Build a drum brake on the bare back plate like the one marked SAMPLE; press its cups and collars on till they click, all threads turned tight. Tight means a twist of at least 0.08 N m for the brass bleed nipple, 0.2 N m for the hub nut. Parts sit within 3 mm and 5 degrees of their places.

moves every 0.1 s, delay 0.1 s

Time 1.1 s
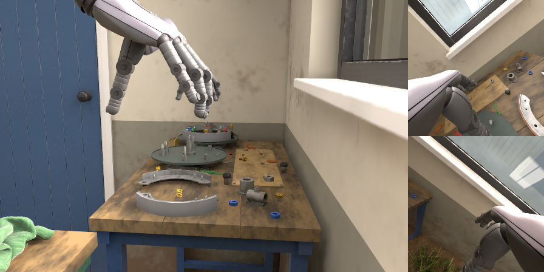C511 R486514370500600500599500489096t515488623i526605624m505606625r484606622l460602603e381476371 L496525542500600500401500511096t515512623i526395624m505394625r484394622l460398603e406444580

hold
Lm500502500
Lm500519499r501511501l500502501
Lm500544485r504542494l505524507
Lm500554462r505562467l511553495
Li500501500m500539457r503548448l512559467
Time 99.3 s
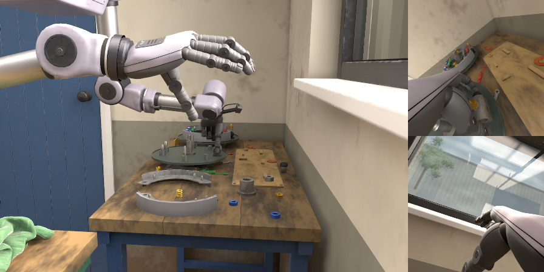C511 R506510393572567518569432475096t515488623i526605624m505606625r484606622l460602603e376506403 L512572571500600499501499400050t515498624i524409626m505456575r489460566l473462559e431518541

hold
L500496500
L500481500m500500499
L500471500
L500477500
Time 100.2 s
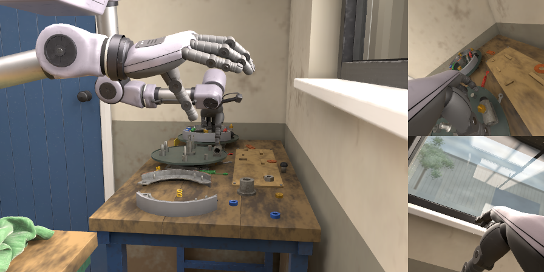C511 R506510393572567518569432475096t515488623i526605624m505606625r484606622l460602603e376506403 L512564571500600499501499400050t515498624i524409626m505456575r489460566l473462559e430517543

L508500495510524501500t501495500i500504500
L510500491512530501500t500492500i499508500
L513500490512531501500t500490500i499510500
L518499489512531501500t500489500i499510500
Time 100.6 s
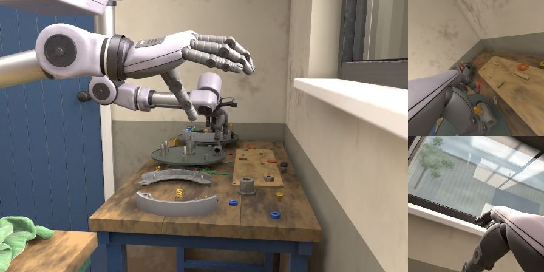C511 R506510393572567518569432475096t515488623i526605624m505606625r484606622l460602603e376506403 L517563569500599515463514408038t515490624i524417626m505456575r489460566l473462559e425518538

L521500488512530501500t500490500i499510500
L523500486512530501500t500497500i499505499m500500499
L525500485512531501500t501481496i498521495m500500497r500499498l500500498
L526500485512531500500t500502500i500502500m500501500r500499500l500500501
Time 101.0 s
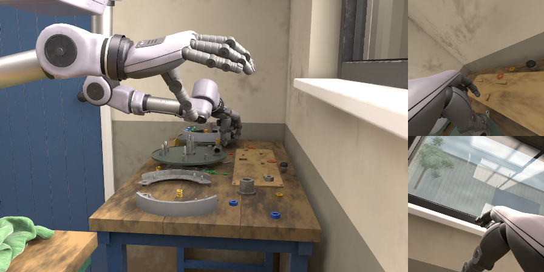C511 R506510393572567518569432475096t515488623i526605624m505606625r484606622l460602603e376506403 L526563564508595530428526435019t515478624i522431625m505456573r489460565l473462559e423518534

L527500485512532500500t500503500m500500501r500500501l500500501
L528500484512532501500t500506501
L529500484512531501500
L529501484511530501500
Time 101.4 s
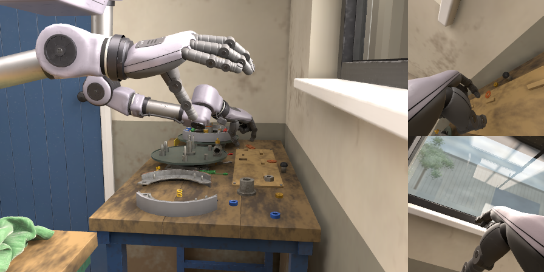C511 R506510393572567518569432475096t515488623i526605624m505606625r484606622l460602603e376506403 L538563558522589540408533478023t515480624i523428626m505456574r489460566l473462560e425518534

L528501485511531501500
L526501487511531501500
L526502488512531500500
L524502489511530501500
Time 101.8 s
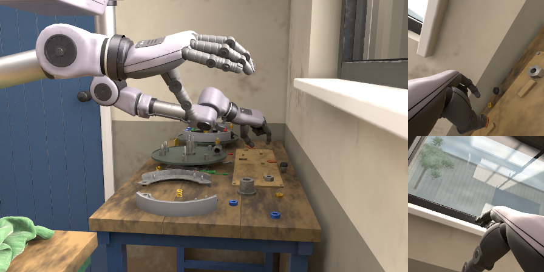C511 R506510393572567518569432475096t515488623i526605624m505606625r484606622l460602603e376506403 L550564552538582541408531525023t515480624i523428626m505456574r489460566l473462560e430519536

L521503490511529501500
L518503492512530501500
L516504493512531501500
L513505495512531502500
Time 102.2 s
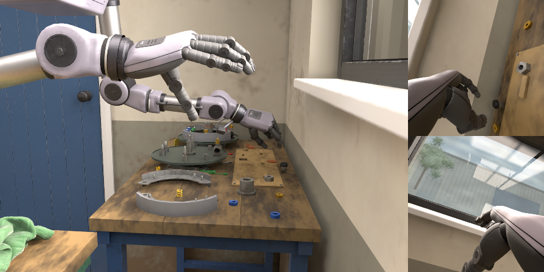C511 R506510393572567518569432475096t515488623i526605624m505606625r484606622l460602603e376506403 L558565548554577535427522564023t515480624i523428626m505456574r489460566l473462560e437518542

L510506496511529502500
L505505498507519501500
hold
L499501500500502501500
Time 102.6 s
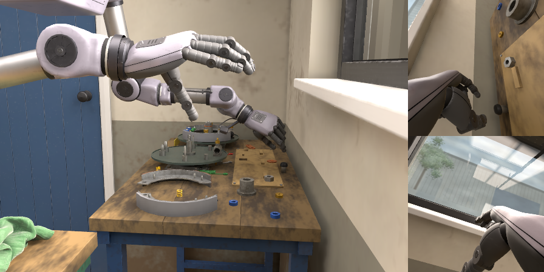C511 R506510393572567518569432475096t515488623i526605624m505606625r484606622l460602603e376506403 L562566547562574528447513584023t515480624i523428626m505456574r489460566l473462560e442515548

hold
hold
L508520503
L514538507
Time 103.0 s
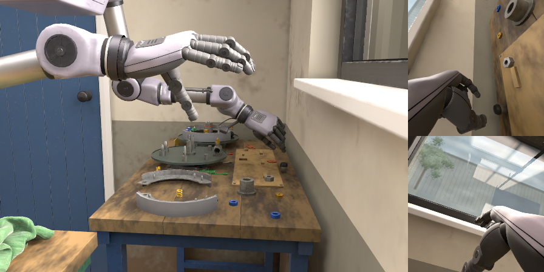C511 R506510393572567518569432475096t515488623i526605624m505606625r484606622l460602603e376506403 L562569547561574527447513584023t515480624i523428626m505456574r489460566l473462560e444515548

L515536507
L510524505
L504512502500500501500
hold
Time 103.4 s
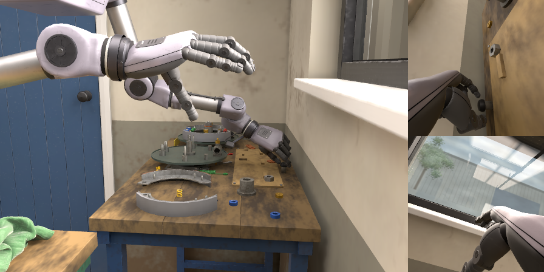C511 R506510393572567518569432475096t515488623i526605624m505606625r484606622l460602603e376506403 L567580550561574527447513584023t515480624i523428626m505456574r489460566l473462560e453514546

hold
hold
Lt500497500i500504500
Lt500495500i500505500
Li500505500
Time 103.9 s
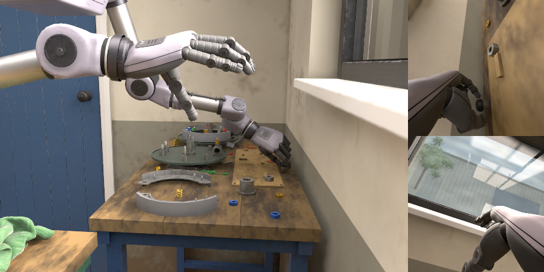C511 R506510393572567518569432475096t515488623i526605624m505606625r484606622l460602603e376506403 L567580549561575527447512584018t515477624i522431626m505456574r489460566l473462560e453514546

Lt500497500i500505500
Lt500497500i500505500
Li500506500
Lt500497501i500506500
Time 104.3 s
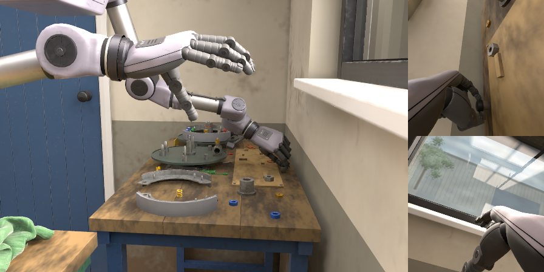C511 R506510393572567518569432475096t515488623i526605624m505606625r484606622l460602603e376506403 L567580549561575527447512584013t515474624i522436626m505456574r489460566l473462560e453514546

Lt500494499i499507498m500500499r500500499l500500499
Lt502481494i499518492m500500497r500500497l500500498
Lt504469488i498528486l500500497
L498494500501502502500t505467486i498529484m500500497r500500497
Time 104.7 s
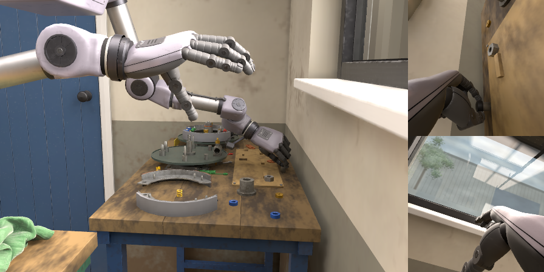C511 R506510393572567518569432475096t515488623i526605624m505606625r484606622l460602603e376506403 L567580549561575527447512584009t513472624i522440625m505456572r489460564l473462558e453514546

L493484500502505505500t506467486i497531484m500500497r500500497l500500498
L487475505506511510500t508468487m500500497r500500497l500500498
L481473514510517515500m500500497r500500497l500500498
L476470523512521519500t510468487m500500497r500499497l500500498
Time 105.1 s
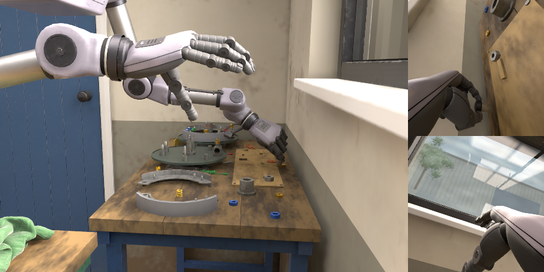C511 R506510393572567518569432475096t515488623i526605624m505606625r484606622l460602603e376506403 L562572551555580525459499591008t510471623i522440625m505456568r489460560l473462555e450513552

L471469529512522521500
L467468533513522522500t511468487m500500497r500499498l500499498
L465469534513522522500
L466471534512523522500
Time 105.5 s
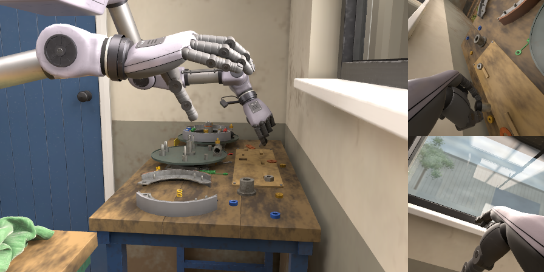C511 R506510393572567518569432475096t515488623i526605624m505606625r484606622l460602603e376506403 L550561562540588526488477597008t511471624i522439625m505456565r488459558l473462553e451507564

L469476532512523522500m500499498r500499499l500499498
L475484526512522522500
L481493519513522522500
L488499511510517517500
